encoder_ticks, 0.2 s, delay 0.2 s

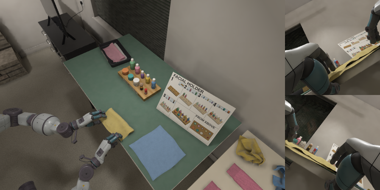R joints 53 30 -31 116 -31 -35 59, 819 -108 4, 84 14 -53, 52 9 85, 50, tips 21 22 153, 30 93 155, 6 93 155. L joints 70 42 -55 115 -39 -47 84, 826 87 2, 84 -15 -53, -52 10 -85, 36, tips 22 -28 153, 30 -86 154, 6 -83 154. Torso joints 279. Base. Camera 690 -558 1054, 37 48 -80, 79 -61 -1
2646,2389,1698,3372,1701,1649,2724,50,21,22,153,30,93,155,6,93,155,2844,2525,1419,3356,1606,1511,3004,36,22,-28,153,30,-86,154,6,-83,154,279,0,0,2048

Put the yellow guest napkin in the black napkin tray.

2646,2389,1698,3372,1701,1649,2724,50,21,23,153,30,93,154,6,93,155,2843,2527,1420,3363,1610,1508,3000,23,21,-35,153,30,-79,154,6,-75,154,279,0,0,2048
